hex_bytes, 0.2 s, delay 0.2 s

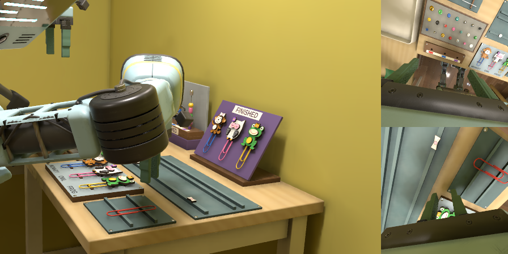R -70 307 974, 0 100 1, -37 1 -93, 29. L -363 82 1340, 0 100 0, 57 0 -82, 110. Base. Camera 346, 1 20 98, 100 -5 0

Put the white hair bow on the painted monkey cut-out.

8F18278108027FC62CBBE800800800800800800000800800800
